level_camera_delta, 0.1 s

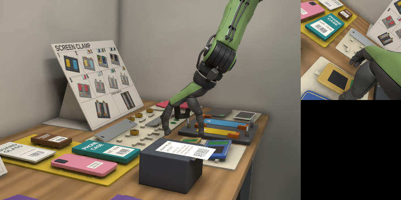R 104 290 1008, 11 99 -6, -92 12 36, 81, tips 15 -1 124, 24 95 126, 6 95 125, -10 40 66. Base. Camera 345, 1 20 98, 100 -4 0

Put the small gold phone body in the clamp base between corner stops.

R500508500500501500501t500499500m500500500r500499500 B500500500
